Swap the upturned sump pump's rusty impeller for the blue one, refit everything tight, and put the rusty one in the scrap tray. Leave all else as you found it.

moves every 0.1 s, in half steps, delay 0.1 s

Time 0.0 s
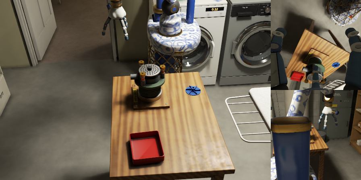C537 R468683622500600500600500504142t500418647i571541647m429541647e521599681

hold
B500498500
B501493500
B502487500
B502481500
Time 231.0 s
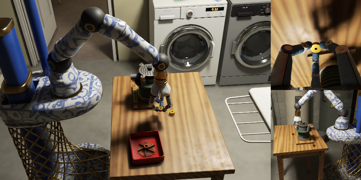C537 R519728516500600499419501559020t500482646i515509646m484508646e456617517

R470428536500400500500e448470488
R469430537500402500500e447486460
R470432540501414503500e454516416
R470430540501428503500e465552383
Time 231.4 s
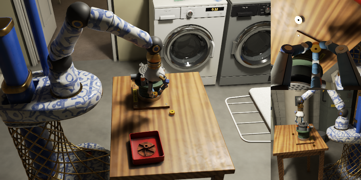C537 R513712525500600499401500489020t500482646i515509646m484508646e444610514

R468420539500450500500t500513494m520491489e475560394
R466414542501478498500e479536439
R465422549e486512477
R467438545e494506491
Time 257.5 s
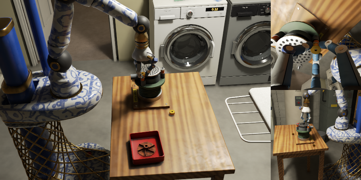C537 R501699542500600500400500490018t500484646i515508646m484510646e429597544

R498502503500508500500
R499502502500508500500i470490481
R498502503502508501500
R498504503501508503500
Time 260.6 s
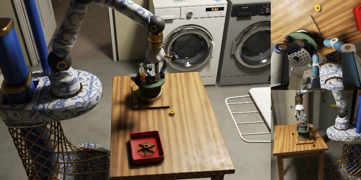C537 R517696532499600500422499437044t500470647i526515647m474515647e445604556

R544558471499390497500
R539562475501392498500
R536564478501392498500
R531566482500392496500
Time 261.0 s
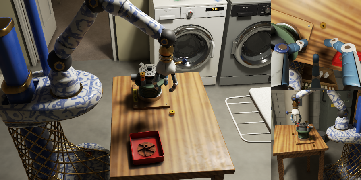C537 R527709525499600500495500400044t500470647i526515647m474515647e458612550

R523568486500396496500
R516568489501414498500
R513568491501436498500
R508556495501462498500
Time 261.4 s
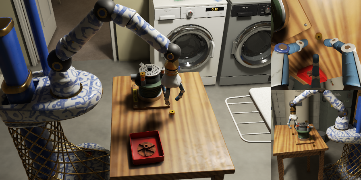C537 R532724522499600500565501424044t500470647i526515647m474515647e466619542

R503538499498482499500
R499518502
R500504500
hold
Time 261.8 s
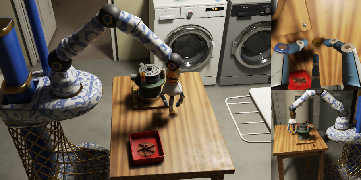C537 R533734521500600500578500438044t500470647i526515647m474514647e469624540

hold
R501510498t500503500i498499500m502499500
R504522498t500505500i496498500m505498500
R506530499t500505500
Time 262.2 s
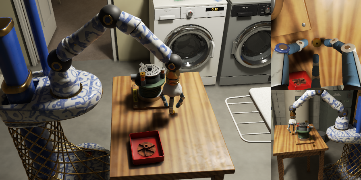C537 R534735521500600500578500437042t500471647i525515647m475514647e470624540

R503530499t500505500i496497500m505498500
R500522500t500505500i496497500m505497500
R500514500t500505500i496497500
Rt500505500i496498500m504497500
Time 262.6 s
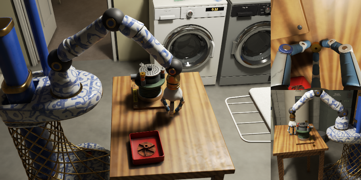C537 R534741521500600500578500437029t500478647i521512647m481511647e473627540

R500502500t500505500i495498500m505497500
Rt500505500i495498500m505497500
Rt500501499i499499499m502499499
Rt500506497i492495496m508495495
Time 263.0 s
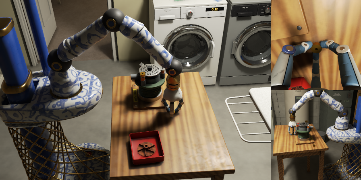C537 R534741521500600500578500437022t500482647i518510647m483510648e473628540

Rt500512494i485491492m515491491
Rt500516492i480489489m519489488
Rm518490489
hold
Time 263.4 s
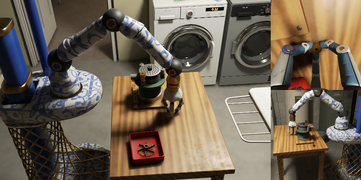C537 R534742521500600500578500437019t500483646i517509646m485508646e473628540

R500496500t500514493m518490490
R500478500i481489489
R499456502
R496428510
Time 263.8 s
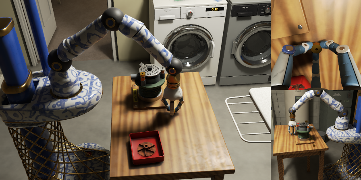C537 R534738521500600500578500437019t500483646i517510646m485508646e472627540

R494404517500496500500
R490396531500480500500
R489404540500460500500
R490430534500430500500
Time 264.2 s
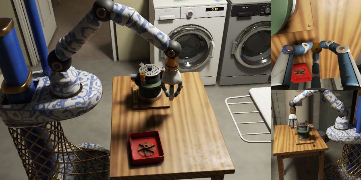C537 R533718526501600500584499446019t500483646i517510646m485508646e464617543

R493456526499402502500
R495470518499390502500
R495476518500388500500
R495476518500388500500
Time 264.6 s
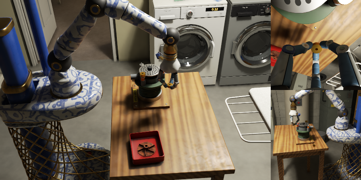C537 R532708532500600500599500517019t500483646i517510646m485508646e458612541

R495478518500390500500m518491490
R494478520500390500500
R494478520499390502500
R494478520499388502500
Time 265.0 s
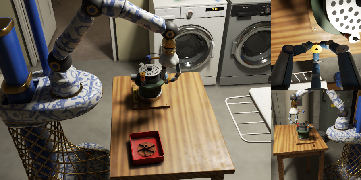C537 R530703536500600500552500585019t500483646i517509646m485509646e455610538

R496480521500388500500
R493480522500390500500
R493480522500390500500
R492480523500388500500
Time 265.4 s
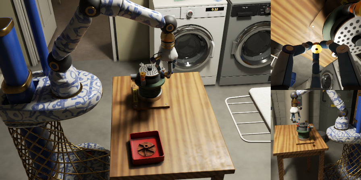C537 R529699541500600500471500596019t500483646i517509646m485509646e453609535

R492482523500388500500
R495482523500388500500
R495482523500390500500
R494484525500392500500
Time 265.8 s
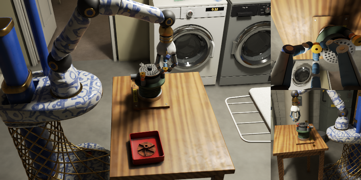C537 R528695546500600500408500540019t500483646i517509646m485509646e451608533

R491484525500396500500e501506477
R492488523502414501500e512524439
R493488522502432501500i480488488m518492491e528552404
R495484518500450500500e531562411
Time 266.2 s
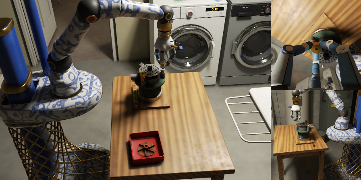C537 R526692552499600500405499470019t500483646i517509646m485509646e452611526

R495482523501468498500e526550443
R495486523501482498500e517530473
hold
hold
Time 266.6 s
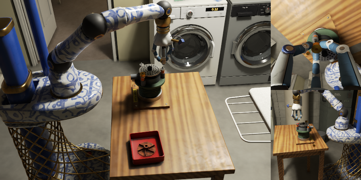C537 R525689556500600500413500450019t500483646i517509646m485509646e457621512

hold
R500502504
R498504506500498500500
R498506506
R498508503
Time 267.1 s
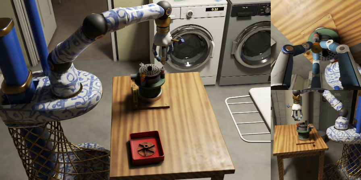C537 R525690557500600500414500449019t500483646i517509646m485509646e457621512

R499510502
R500510500
R500510500
R500510500
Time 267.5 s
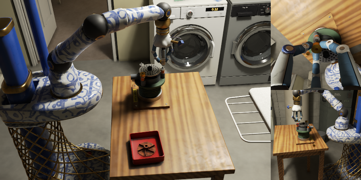C537 R525692557500600500414500449019t500483646i517509646m485509646e458622512

R500510500i480489488m517491491
R500512500t501511495i482491490m515492493
R500512500t501509496i485493492m511494494
R500510500i485492492m512494494
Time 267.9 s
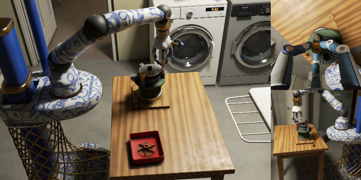C537 R525695557500600500414500449020t500483646i517510646m485509647e458623512

R500510500
R500510500
R500510500
R500510500
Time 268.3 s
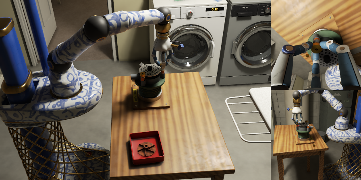C537 R525697557500600500414500449020t500483646i517510646m484509647e459623511

R500510500
R500510500t501509496
R500498500t501510495i484490490m514493492
R500498500t501511495i483490490m515493492
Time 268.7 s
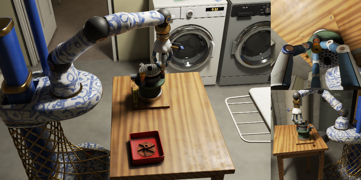C537 R525699557500600500414500449020t500483646i517510646m485509646e459624511

Rt501511495
Rt501511495
Rt501511495
hold
R499500502500506500500t501509496i485491492m512495494
R501500503500542500500t501509496
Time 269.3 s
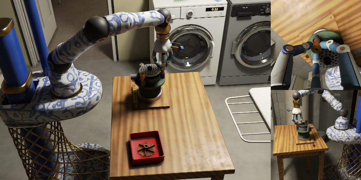C537 R525699557500600500414500449020t500483646i517510646m485509646e459624511

R502500501500582500500t501509496
R502500501500602500500t501510495i482491490m513492493
R502500501502608501500t501512495i480490489m515491492
R503500499502608501500t501513494i478490488m516490491
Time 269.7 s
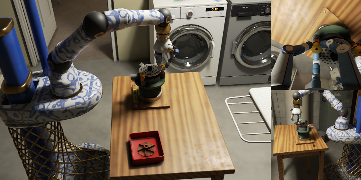C537 R525699557500600500400500499020t500483646i518509646m486510646e457619515

R503500499500608500500t501513494e491482525
R502500501500606500500t501513494i479490488
R500500500500608500500t501513494
R500502500500608500500
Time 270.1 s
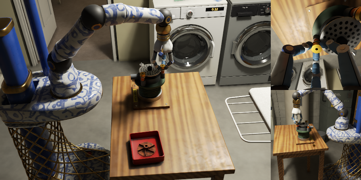C537 R526698557499600500431500573019t500483646i518509646m486509646e455615521

R500502500500608500500
R500500500501608498500
R500502500500608500500
R500502500502606501500e495492518
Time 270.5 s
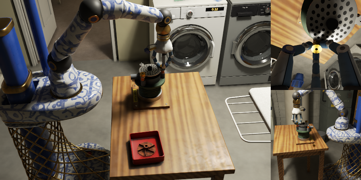C537 R526698556500600500508500600019t500483646i517509646m486509646e453611528

R500502500502606501500
R498502499500608500500
R497502501500608500500
R497502501500608500500
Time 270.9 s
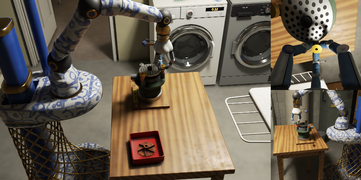C537 R525698556500600500578500562019t500483646i517509646m486509646e452609533

R499502502500606500500
R499502502500606500500
R499502502502608501500t501514493i479490488
R499502502500608500500e497496512
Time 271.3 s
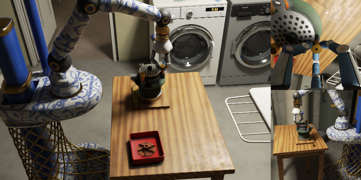C537 R525698556500600500599500485019t500483646i517509646m485509646e450607539

R499502502500608500500
R499502502500608500500
R498502503500608500500
R498502503500608500500
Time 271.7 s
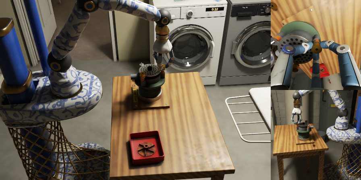C537 R525698556500600500557500417019t500483646i517510646m485509646e450606542

R499502502500606500500t501513494
R501502503502608501500
R501502503502608501500
R501504503499608502500
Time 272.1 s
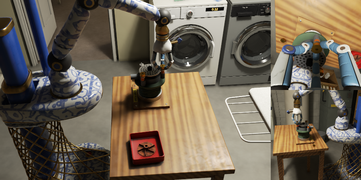C537 R525698557500600500478500402019t500484646i517510646m485509646e449606547

R501504503499606502500
R501504503500608500500t501513494
R501504503500602500500t501513494
R501504503500566500500t501513494
